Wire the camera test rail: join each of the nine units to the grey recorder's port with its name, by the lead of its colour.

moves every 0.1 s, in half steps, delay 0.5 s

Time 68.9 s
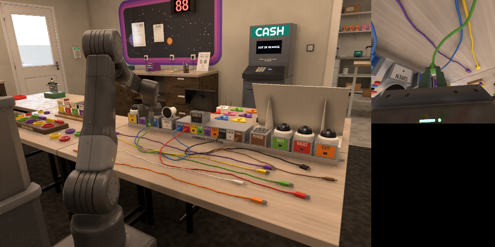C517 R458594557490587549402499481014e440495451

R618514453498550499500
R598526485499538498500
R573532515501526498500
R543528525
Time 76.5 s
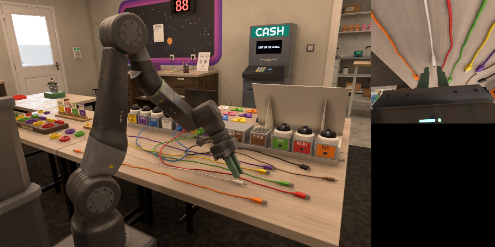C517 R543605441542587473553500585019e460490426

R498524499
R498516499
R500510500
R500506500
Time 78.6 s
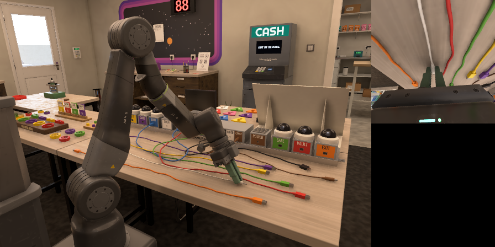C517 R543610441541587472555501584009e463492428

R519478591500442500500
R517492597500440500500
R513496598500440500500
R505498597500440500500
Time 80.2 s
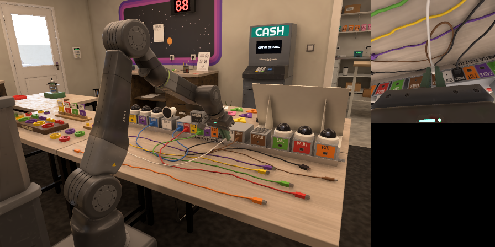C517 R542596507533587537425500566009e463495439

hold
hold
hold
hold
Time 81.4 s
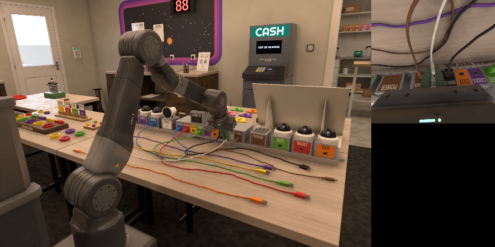C517 R545601518527587541417500556009e468499445

R504498507
R504498507
R506498508
R507500510
R511498514
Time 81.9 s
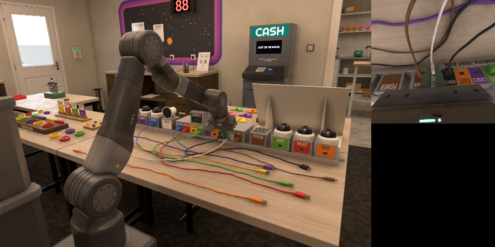C517 R545601519528587541417500556009e468499446

R510498515502500499500
R510498515
R513498519
R515498521
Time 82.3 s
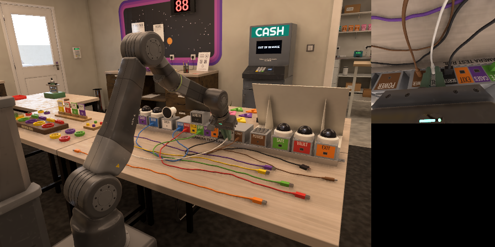C517 R546601521527587541417500555009e469500448

hold
hold
R506498508
R501498502
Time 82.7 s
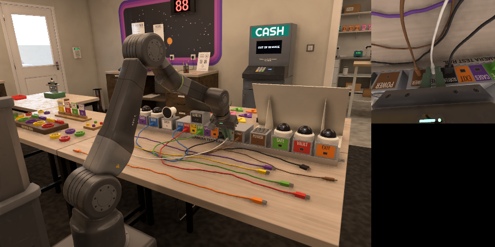C517 R547601522526588540417499555009e470501449

R501498498
R499498498
hold
R499498498
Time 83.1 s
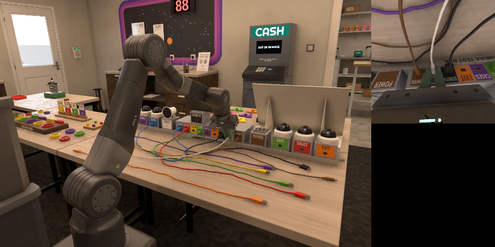C517 R547601522526588540416500555009e470501449

hold
hold
hold
R499498498500500500510
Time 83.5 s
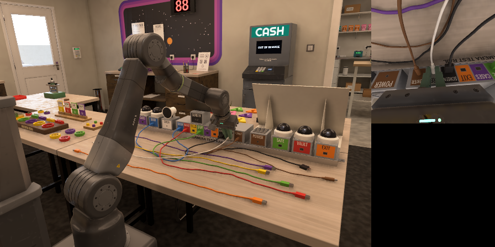C517 R547601522527587541417500555009e470501448

hold
hold
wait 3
R493488494
R487474488
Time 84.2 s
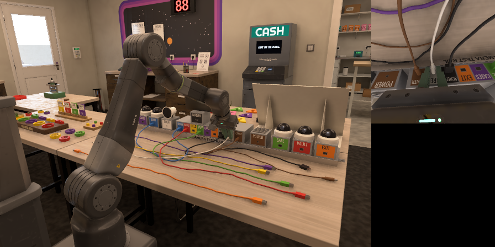C517 R547601522527587542417500555019e470501448

R466454480501496498500
R440444478500492500500
R407450491500484500500
R381468507500474500500
R370486518500466500500
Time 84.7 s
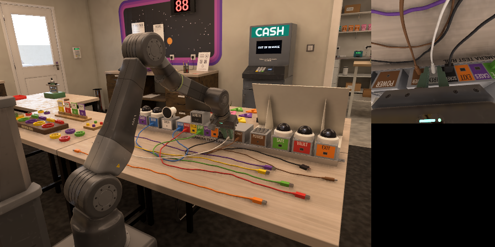C517 R546598521527587542417500555019e468499446

R366496523500464500500
R365502525500464500500
R367502526499462502500
R367500526499462502500
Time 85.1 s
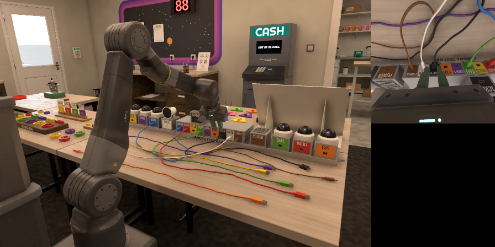C517 R528589519523587545411500545019e456492437

R367500526500462500500
R366500523500462500500
R366500523499462502500
R366500523501462502500
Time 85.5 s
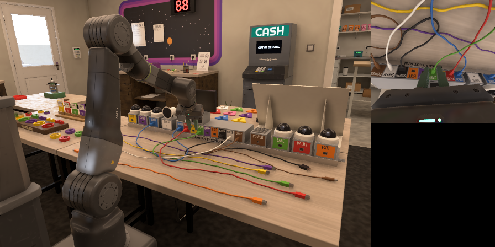C517 R500589525510587549402500520019e447489432

R368502524499462502500
R368502524499462502500
R367502526500462500500
R366500523502462501500
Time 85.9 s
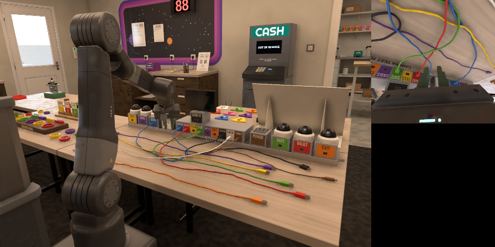C517 R472589530497587549400501493019e440488430

R366500523501462502500
R369500522499462502500
R368500524499464502500
R369500522499464502500
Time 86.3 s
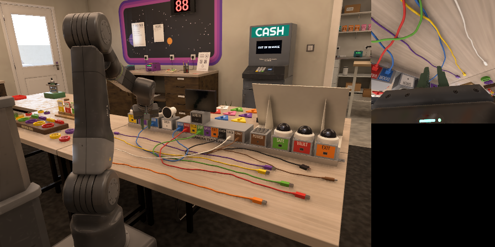C517 R444589535484587546406501466019e435488432

R370504522502462501500
R375518520502462501500
R387534517499464502500
R421552512499470502500
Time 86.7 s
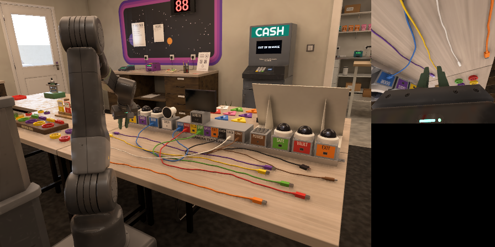C517 R415590540471587540419500442019e429490437

R457562506499478502500
R483550501501486502500
R496532499
R502514499
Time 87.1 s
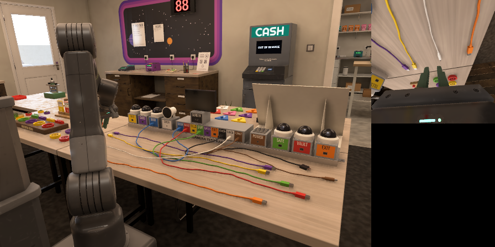C517 R389593544462587531437500422019e420494447

R500504500500500500500
hold
R501498498
hold
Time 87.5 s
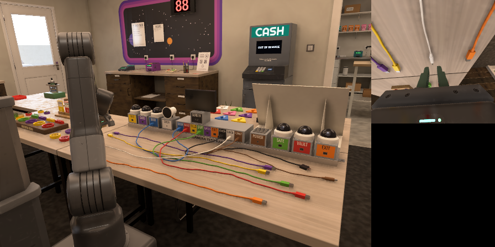C517 R383604545458587527447500415019e417498454

hold
R502498499
hold
R502498499
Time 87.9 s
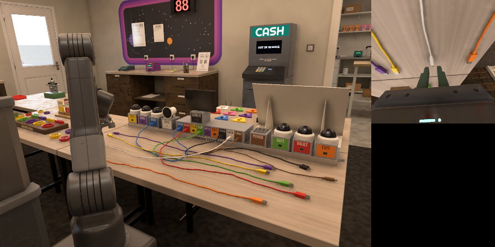C517 R383605545458587526447500415019e417499455

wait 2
R502508499
R505518497500498500500
R505524497
R504524499
R502518499
R501510498
R501504498
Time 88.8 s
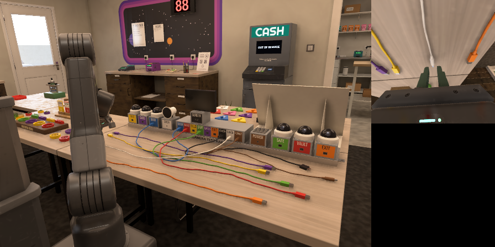C517 R383606546458587526447500415019e417499456

hold
R501498498
R501498498501500498481
hold
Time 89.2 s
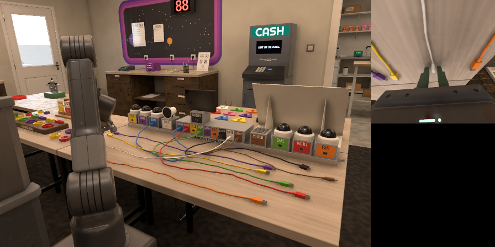C517 R384611546457587526447500415019e417500458

R501498498500500500500
R501498498
hold
hold
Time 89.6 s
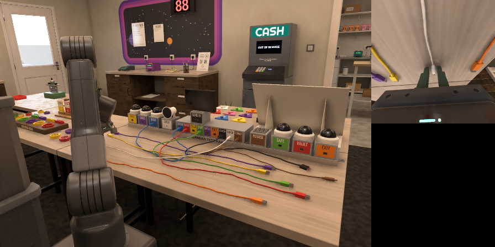C517 R384611546457587526447500415019e417501458

hold
hold
R501488498
R502472499
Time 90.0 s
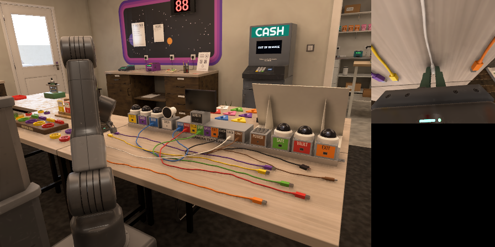C517 R384611546458587526447500415009e416501458

R510448507500504500500
R522432519500512500500
R545436538500530500500
R567448557500544500500
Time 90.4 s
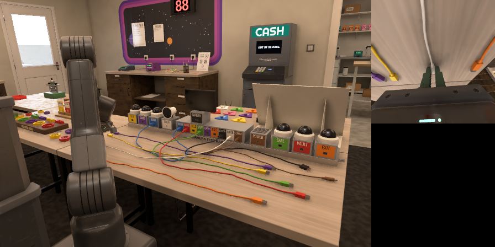C517 R384611546458587526447500415009e417500458

R582470570500554500500
R588486576502558501500
R593496573502560499500
R598496564501560498500
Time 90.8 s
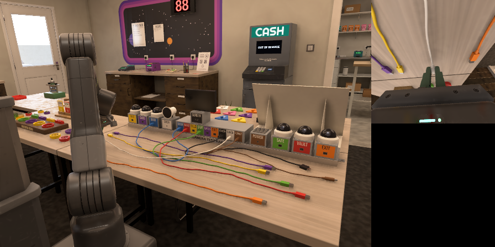C517 R387600549460587528442500419009e419497453

R604496549501560498500
R611498533502560501500
R614498509502560501500
R615496484501562498500
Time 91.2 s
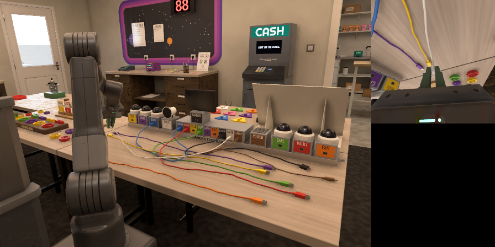C517 R405594564474587542415499448009e422499458

R610496459501562498500
R605500449501560498500
R605508456501556498500
R600518473500550500500
